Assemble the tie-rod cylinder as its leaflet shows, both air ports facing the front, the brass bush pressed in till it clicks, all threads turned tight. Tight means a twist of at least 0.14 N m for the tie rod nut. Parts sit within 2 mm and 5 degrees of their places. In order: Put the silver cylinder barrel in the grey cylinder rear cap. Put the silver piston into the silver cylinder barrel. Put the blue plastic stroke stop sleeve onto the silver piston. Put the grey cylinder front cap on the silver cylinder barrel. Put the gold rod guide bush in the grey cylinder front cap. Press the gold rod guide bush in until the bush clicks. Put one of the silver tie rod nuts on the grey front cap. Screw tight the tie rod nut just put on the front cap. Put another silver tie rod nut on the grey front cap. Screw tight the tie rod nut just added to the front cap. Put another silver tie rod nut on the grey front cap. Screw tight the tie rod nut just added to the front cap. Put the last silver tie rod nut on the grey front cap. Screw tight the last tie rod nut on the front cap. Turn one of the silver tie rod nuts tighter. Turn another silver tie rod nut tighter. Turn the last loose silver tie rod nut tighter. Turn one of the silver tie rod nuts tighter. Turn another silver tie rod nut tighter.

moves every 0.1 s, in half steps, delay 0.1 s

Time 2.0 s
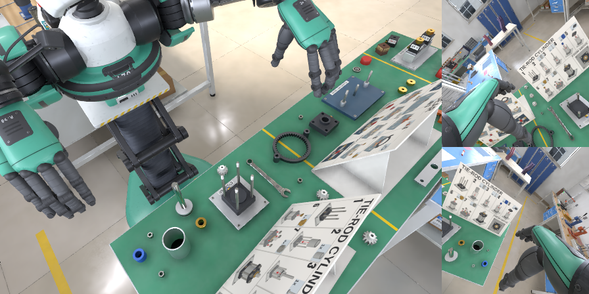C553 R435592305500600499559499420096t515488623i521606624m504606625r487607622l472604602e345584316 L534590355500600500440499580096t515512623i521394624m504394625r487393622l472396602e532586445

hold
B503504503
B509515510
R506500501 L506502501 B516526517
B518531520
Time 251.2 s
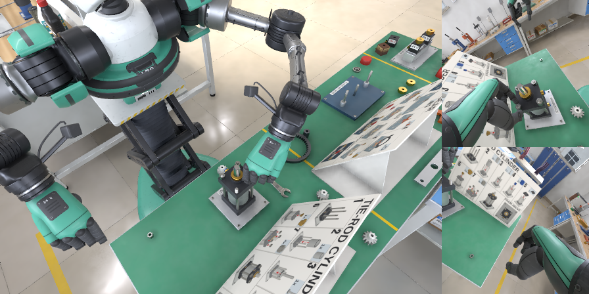C553 R429631296500600500570500429021t515521624i515572625m506543574r490540566l479539559e331600337 L512648334489599507558501582008t516469623i515437625m507455564r490458556l478459551e541611430

Lm500501507r500501505l501501504
L500500500500494500500t500501501m500500504r500503505l501501506
L500498500500464500500t500500501m499500503r500502503
L500498503500432500500m499500502r500501503l501500504
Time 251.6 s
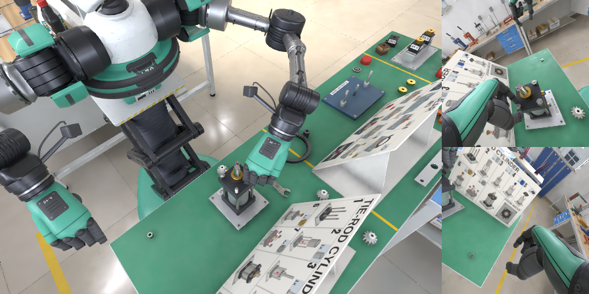C553 R429631296500600500571500429021t515521624i515572625m506543574r490540566l479539559e331600337 L512648333488599506542500591009t515470624i515436625m506457570r490461563l479461558e542610432

L501496504500418500500m499499503l500500502
L499498506500416500500m500500502
L497498502498414501500m500500502r500499501
L496500501498418501500m500500502r500499501e502490499
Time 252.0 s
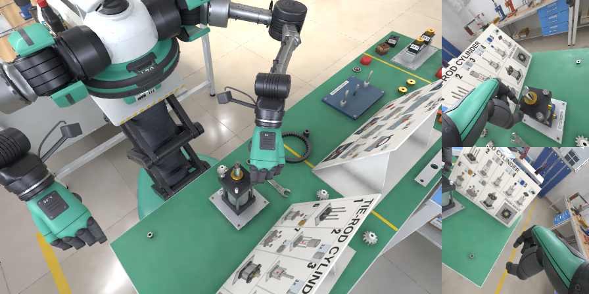C553 R429631296500600500570500429021t515521624i515572625m506543574r490540566l479539559e331600337 L512648334486599497481501598009t515470624i515436625m506457573r490460565l478461559e544608439

L498498501498448501500m500500502r500499501
L500498500r500500501
hold
hold
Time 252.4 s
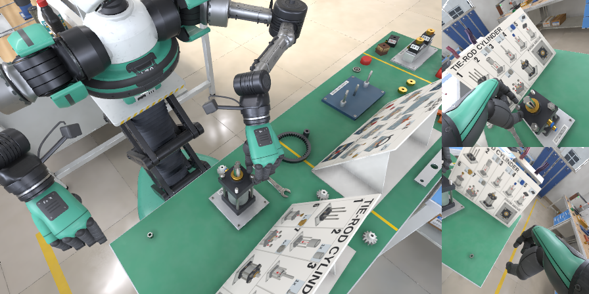C553 R429631296500600500570500429021t515521624i515572625m506543574r490540566l479539559e331600337 L512647334487599494466501594009t515470624i515436625m506457574r490460566l478461559e544607438

L500504500t500497500i500502500
L500506500502498499500t500495500i500504500
L499504498t500495500
L500500497500500500500t500495500i501505500
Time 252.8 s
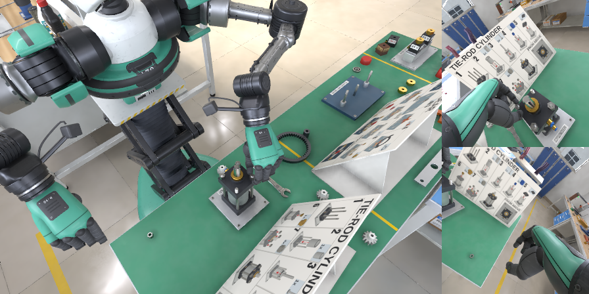C553 R429631296500600500570500429021t515521624i515572625m506543574r490540566l479539559e331600337 L512648334487599495466501594003t515467625i516440625m506457574r490460566l478461559e544607437

Lt500499500i500505500
hold
Lt501488497i501509497
Lt504468486i506527486m500500497r500499498l501500498
Lt507452471i510541471r500500497
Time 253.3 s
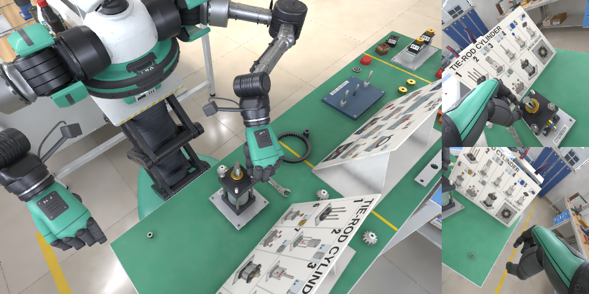C553 R429631296500600500570500429021t515521624i515572625m506543574r490540566l479539559e331600337 L512648334487599495466501594001t515466625i516443625m506457574r490460566l478461559e544607437

L500500500500502500500t508449466i511544466m500500497l501499497
L500502500500508500500i511544466m500500497r500500497
L502504499500514500500i511545466m500500497r500500497l500500498
L502502496500524500500t508452468m500500497l500500498
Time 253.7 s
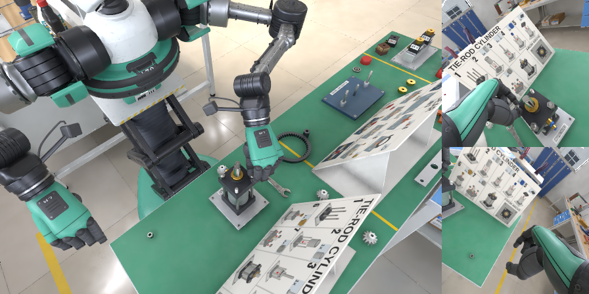C553 R429630296500600500571500429021t515521624i515572625m506543574r490540566l479539559e331600337 L512648334487599496471500596000t515462624i516442625m506456570r490460562l479460556e544607438

L504502495500536500500t508453468i511547465m500500497r500500497l500500498
L502502493500542500500
L502502493500542500500m500500497r500499497l500499498
L501502494500540500500
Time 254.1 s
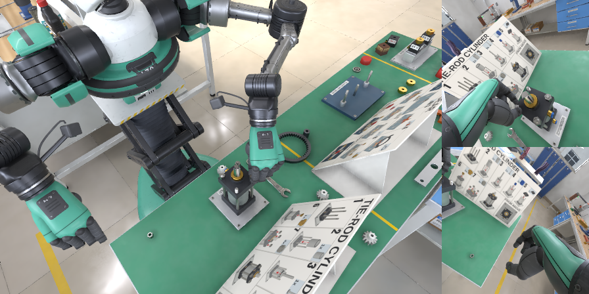C553 R429630297500600500571500429021t515521624i515572625m506543574r490540566l479539559e331600337 L512648334486599500499500600000t515463624i516442625m506456567r490460559l479460554e544608439

L501502494500542500500m500500497r500499498l500499498e499500491
L501502494500542500500
L501502494500542500500
L501502494500542500500m500499498r499499499l500499499
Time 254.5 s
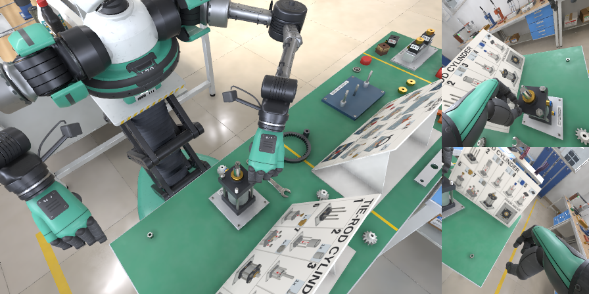C553 R429630296500600500570500429021t515521624i515572625m506543574r490540566l479539559e331600337 L512648334487599503525500597000t515462624i516442625m507456564r490459557l478459552e543608436

L500502493500542500500
L498502494500536500500
L498502494498528501500
L499502496500516500500
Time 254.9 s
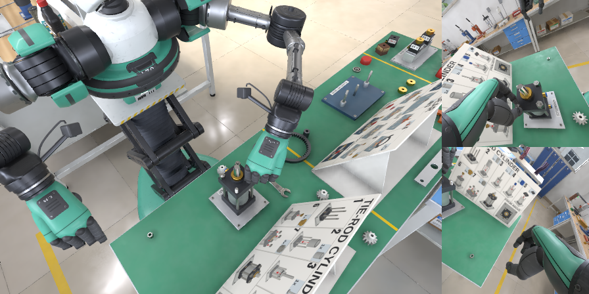C553 R429630296500600500570500429021t515521624i515572625m506543574r490540566l479539559e331600337 L512648334488599507553501585000t516463624i516442625m507455562r490458556l478458551e542610432

L499502496500506500500
L499502496500502500500
hold
Lt504463479i508539477r500499499
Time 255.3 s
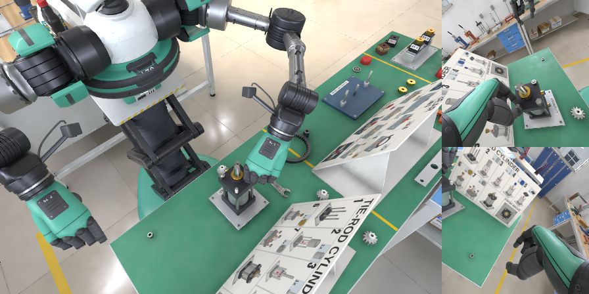C553 R429630296500600500570500429021t515521624i515572625m506543574r490540566l479539559e331600337 L512648334488599507555501584000t516462624i516441625m507455562r490458556l478458551e542610431

L498500494t501486495i502515495r500499500
L499496496t500501500i500499500r500501500
L500496497500498500500i500498500r500501500
L500494500t500500499i500497500
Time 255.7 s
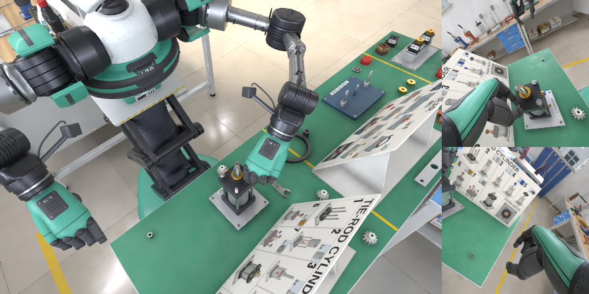C553 R429631296500600500570500429021t515521624i515572625m506543574r490540566l479539559e331600337 L512648334488599507555500584003t516466624i516440625m507455562r490458556l478458551e541610431

Lt500500499i500497500
L500496500t500502499i500496500
Li500498500
Li500501500
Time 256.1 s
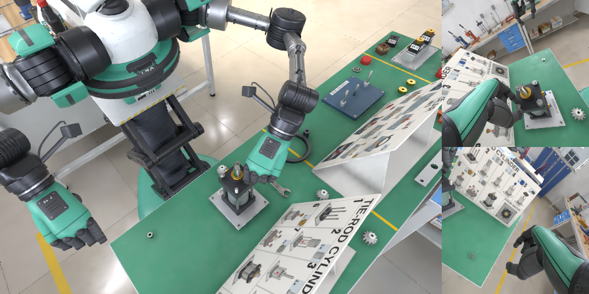C553 R429631296500600500570500429021t515521624i515572625m506543574r490540566l479539559e331600337 L512648334488599507554501584007t516468623i516437625m507455562r490459556l478458551e542610431

Lt500503500m500501504r500501502l500501502
Lt499503501i499500500m500501506r500501506l500501503
Lt499502501m500501505r500501505l501502506
Lm500500507l500501503
L500500500500496500500i500499500r500500502l501502504
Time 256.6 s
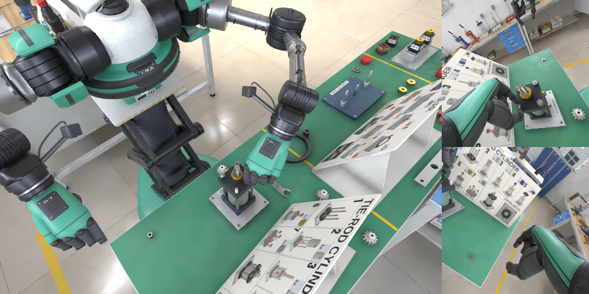C553 R429631296500600500570500429021t515521624i515572625m506543574r490540566l479539559e331600337 L512648334488599507554501584009t516470624i515437625m507457567r490460561l478460555e542610431

L501498502500470500500m500500505r500500502l501501503
L501498504500444500500r500500502l501501503e513482538
L499498506500432500500m500500502r500500502
L498498504498430501500r500500502l500500501
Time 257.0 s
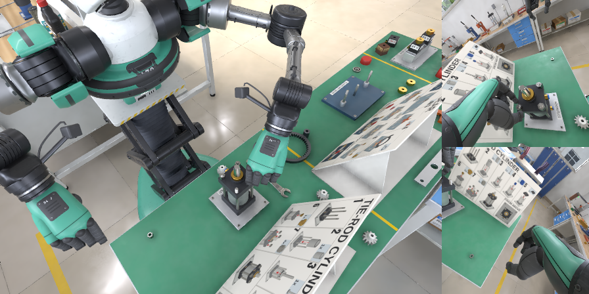C553 R429630296500600500571500429021t515521624i515572625m506543574r490540566l479539559e331599337 L512647334487599504529500596009t515470624i515436625m507457573r490460564l479461559e544607437

L498500501498430501500r500500502
L498500501500428500500
L497500502500428500500
L497498502498434501500
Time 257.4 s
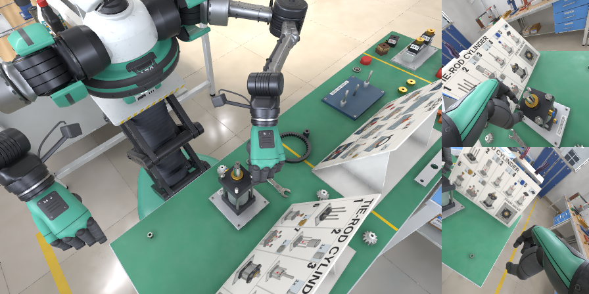C553 R429631296500600500570500429021t515521624i515572625m506543574r490540566l479539559e331599337 L512648334487599495471501596009t515470624i515436625m507457574r490460566l479461559e544606438

L497498500500458500500e497494482
hold
hold
L501500502500500500500
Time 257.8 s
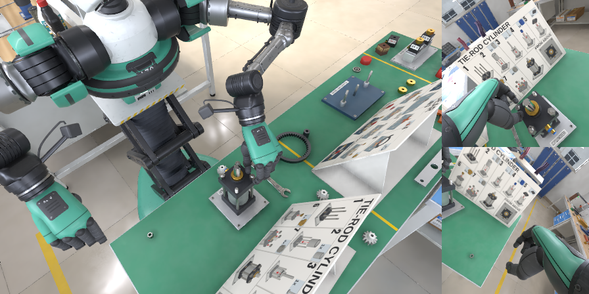C553 R429631296500600500570500429021t515521624i515572625m506543574r490540566l479539559e331599337 L512647334488599493454501589009t515470624i515436625m507457574r490460566l479461559e544605436

hold
L500500500t500497500i500501500
L500504500t500495500i500503500
L500506500500498500500
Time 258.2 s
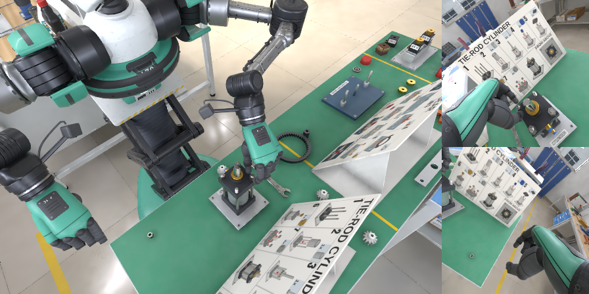C553 R429631296500600500570500429021t515521624i515572625m506543574r490540566l479539559e331599337 L512647334488599493454501589008t515469624i515436625m507457574r490460566l479461559e544605436

Lt499496500i500504500
L500500497t499500500i500504500
hold
Lt500501500i500504501
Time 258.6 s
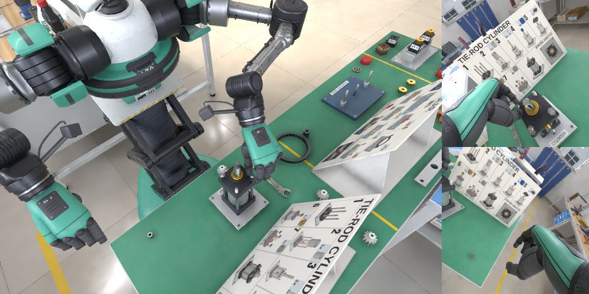C553 R429630296500600500570500429021t515521624i515572625m506543574r490540566l479539559e331599337 L512648334488599492453501588003t515467625i516441625m507457574r490460566l479461559e544606436

L500500500500502500500i500504500
hold
Lt502479493i504519492m500500499r500500499l500500499
Lt505460480i508536478m500500497r500500497l500500497
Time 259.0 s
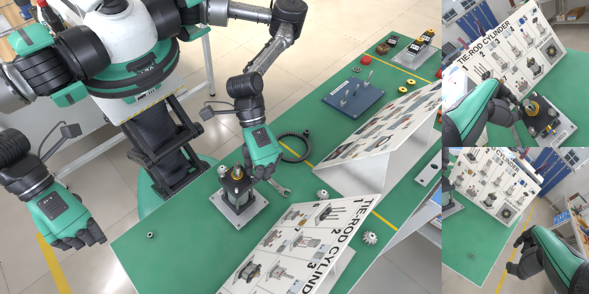C553 R429631296500600500570500429021t515521624i515572625m506543574r490540566l479539559e331599337 L512648334488599493453501588003t515468625i516442626m507457574r490460566l479461559e544606436

L500502500500506500500t508450467i511546464l501500497
L500504500500514500500m500500497r500500497
L500504500500526500500t509451467m500500497r500500497l501499498
L502502496500536500500t508453469i511547464m500500497l501499498
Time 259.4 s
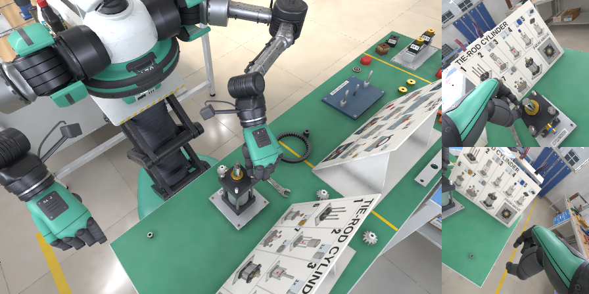C553 R429630296500600500571500429021t515521624i515572625m506543574r490540566l479539559e331599337 L512649334487599494463501593000t515462623i516442625m507456570r490460562l479461556e544606437

L504502495500540500500t508455470i512548464m500500497r500500497l500500498
L504502495500542500500m500500497r500499497l500500498
L501502494500542500500
L501502494500542500500m500500497r500499498l500499498
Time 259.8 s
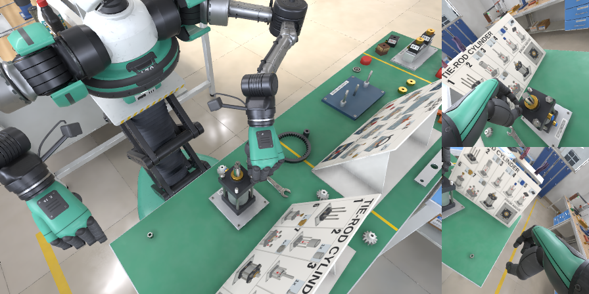C553 R429630296500600500571500429021t515521624i515572625m506543574r490540566l479539559e331599337 L512648334486599498492501600000t518463623i516442625m507456567r490459559l479460553e544606439

L499502496500542500500
L499502496500542500500t504454469m500500497r500499498l500499498
L499502496500542500500
L496502495502542499500e495502479
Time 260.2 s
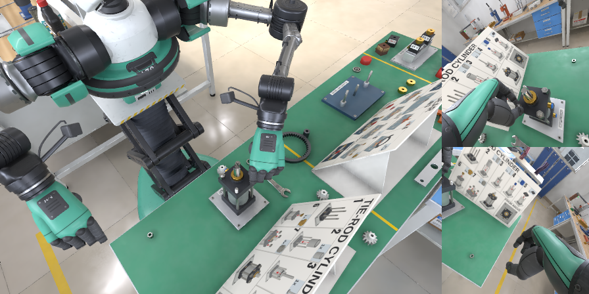C553 R429630296500600500570500429021t515521624i515572625m506543574r490540566l479539559e331599337 L512648334487599502522501597000t520463623i516442625m507456564r490458557l478459551e544608437

L496502495502536499500t501455470m500499499r499499499l500499499
L498502497501530502500
L496502498501518502500
hold
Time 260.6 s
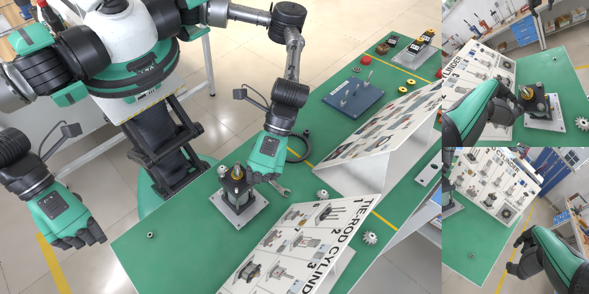C553 R429630296500600500570500429021t515521624i515572625m506543574r490540566l479539559e331599337 L512648334487599505541501591000t521462623i516442625m507455563r490458556l478458551e543608434

Lt499455470i512548463r500499500
hold
L496500498t499464481i509540476
Lt499487495i503515494r500501500
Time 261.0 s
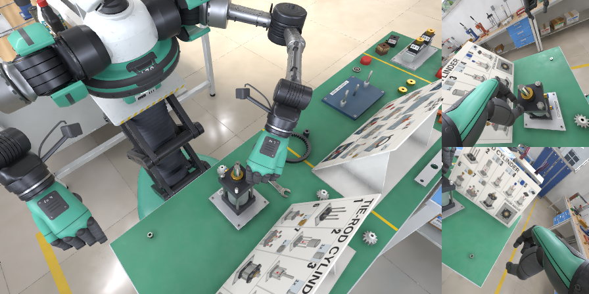C553 R429630296500600500570500429021t515521624i515572625m506543574r490540566l479539559e331599337 L512648334487599505542501591000t521463623i516442625m507455563r490457556l478458551e543608434

L496496498t500501500i500499500
L498496501500500500500i500498500
L500494503t500500499i499497500
Lt500500499
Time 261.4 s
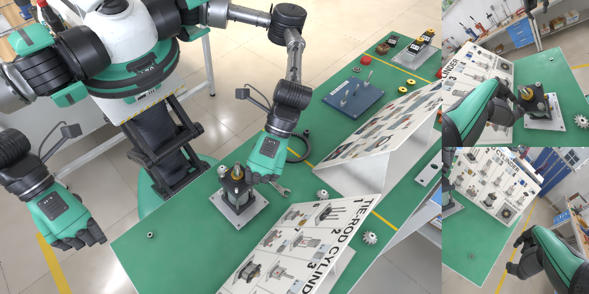C553 R429631296500600500570500429021t515521624i515572625m506543574r490540566l479539559e331599337 L512648334487599505542501591003t521466624i516440625m507455563r490458556l478458551e543608434

Lt500503500i499497500
Lt500503500i500497500
Li500498500m500500501l500500501
Lt497503500m500500502r500501502l500501501
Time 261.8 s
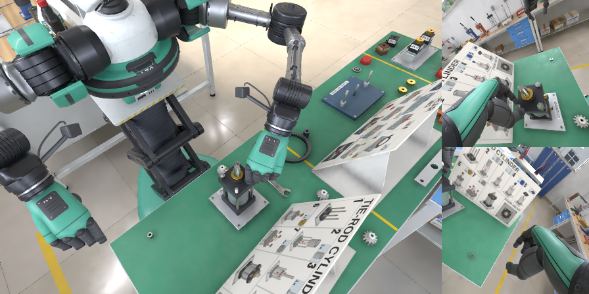C553 R429631296500600500570500429021t515521624i515572625m506543574r490540566l479539559e331599337 L512648334487599505542501591007t521468624i515436625m507455563r490458556l478458551e543608434

Lt496502500m499501507r500501506l501502505
Lt496501501m499501505r500501505l501503505
Lt497501501m500502505l501501506
L500500500500496500500t498500501i500501501m500500506r500501506l500501505
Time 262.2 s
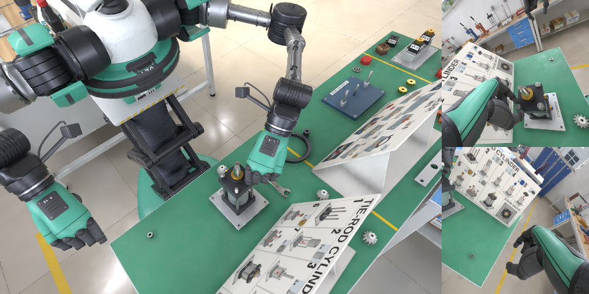C553 R429631296500600500570500429021t515521624i515572625m506543574r490540566l479539559e331599337 L512648334487599505542501591009t517470624i515436625m506457568r490459561l478461555e543608434

L498502501500476500500t498496500i500503500
L500502503500454500500t499495500i500504500r500500504
L500500503500444500500t499495500i500506500
L500500503500446500500t500495500m500500501l501500500e506484515
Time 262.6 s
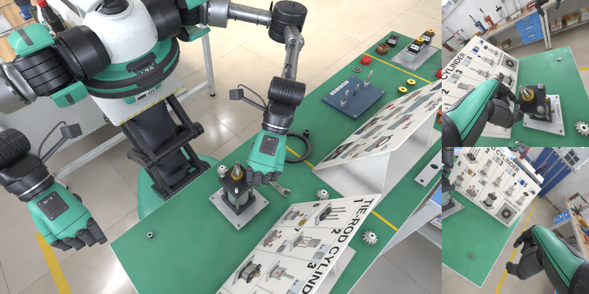C553 R429631296500600500571500429021t515521624i515572625m506543574r490540566l479539559e331599337 L512648334486599503521500598004t515467624i516439625m506457574r490460566l478461560e544607438

L500500500500466500500t500497500i501505500
L499500498t501489497i502511496r500500499
L499500498500500500500t504470486i506529485m500500497r500500497l500499498
Lt508454471i510542470l501500497
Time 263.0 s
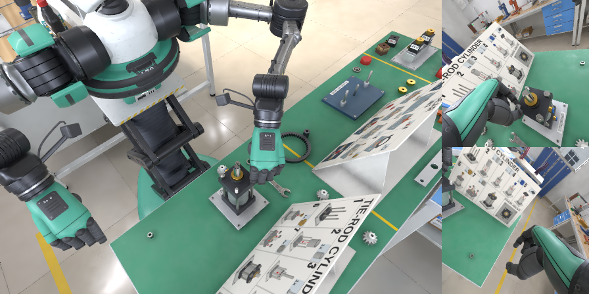C553 R429631296500600500571500429021t515521624i515572625m506543574r490540566l479539559e331600337 L512648334486599500500500600001t515466625i516442626m506457574r490460566l479461560e544605439

Lt509451466i511544466m500500497r500500497
Lt508451466i511545466m500500497r500500497l501500497
Lt508452467m500500497r500500497
L499498496500502500500t508454468i511547465m500500497r500500497l500500498
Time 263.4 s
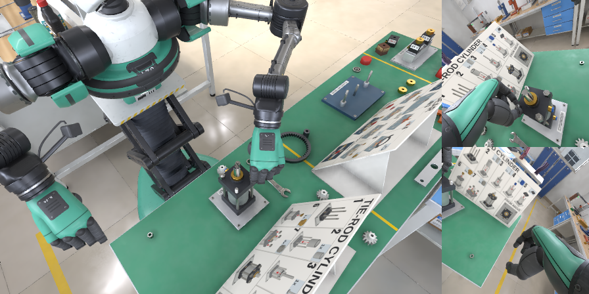C553 R429630296500600500571500429021t515521624i515572625m506543574r490540566l479539559e331600337 L512648334486599500501500600000t515462623i516441625m507456570r490460561l479461555e544605439

L501500494500506500500i512548465m500500497r500500497l500500498
L499502496500512500500
L498502494500524500500t508454469m500500497r500499497l500499498
L498502494500534500500
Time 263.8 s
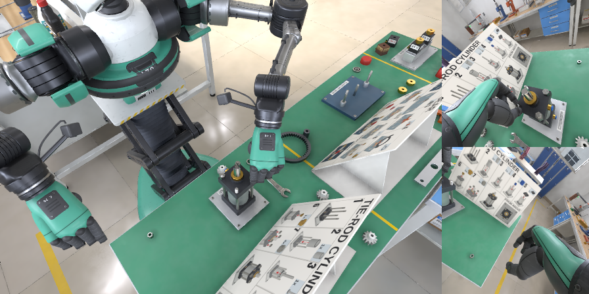C553 R429630297500600500571500429021t515521624i515572625m506543574r490540566l479539559e331600337 L512648334486599501510501599000t516462623i516441625m507456567r490460559l479460553e544606438

L498502494500540500500m500500497l500499498
L498502494500540500500
L496502495500540500500m500499498r499499499l500499499
L495502496500540500500
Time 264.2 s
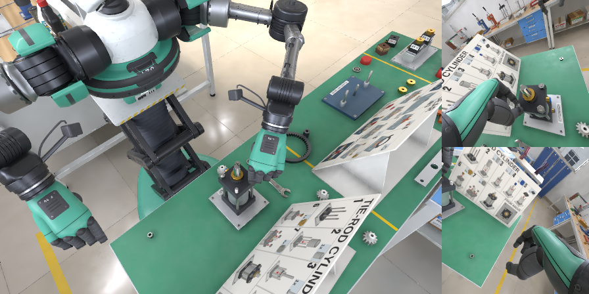C553 R429630296500600500570500429021t515521624i515572625m506543574r490540566l479539559e331600337 L513648334487599504534501594000t520462624i516442625m507456564r490459557l478459551e543608435

L495502496501536502500
L492502496503528500500t501454469r500498499
L492502499502516499500
L492502499t498455469i511547465m500500499l500499500
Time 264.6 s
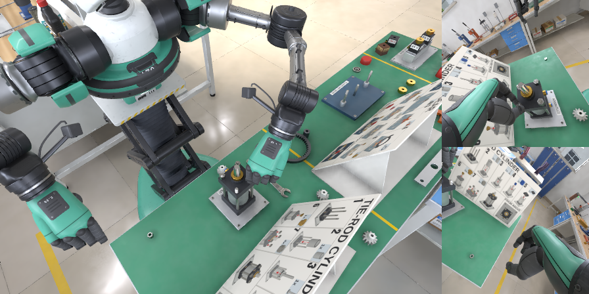C553 R429631296500600500570500429021t515521624i515572625m506543574r490540566l479539559e331600337 L513648333489599507554500584000t523462624i516442625m507455563r490458556l478459551e542609431

hold
L492502499501502502500
hold
Lt498464480i508539477
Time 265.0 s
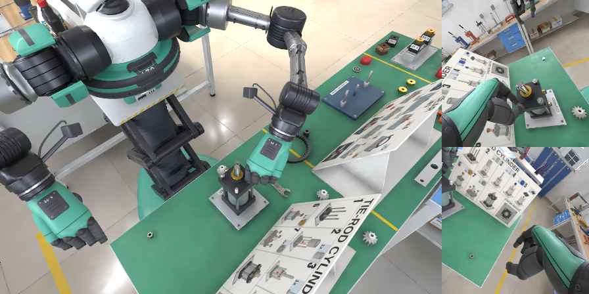C553 R429630296500600500570500429021t515521624i515572625m506543574r490540566l479539559e331600337 L513649333488599507555501584000t523462624i516442625m507455562r490457556l478458551e542609431

L492498499t498486495i503515495
L493496500t500501500i500499500
L494496502i500498500
L495494504500500500500t500500499i500497499
Lt500501499
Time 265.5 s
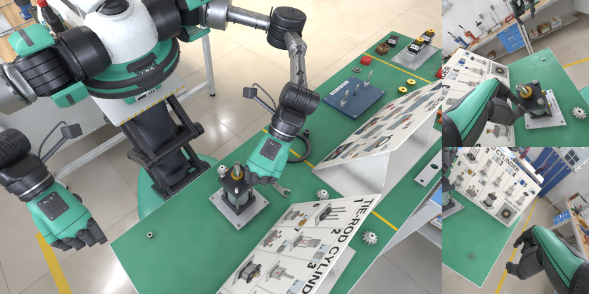C553 R429631296500600500570500429021t515521624i515572625m506543574r490540566l479539559e331600337 L512648333488599507555501584002t524465624i516440625m507455562r490457556l478458551e542609431

Lt500503500i500497500
hold
Lt500502500
Lt496503500i499499500m500501505r500502503l501502503
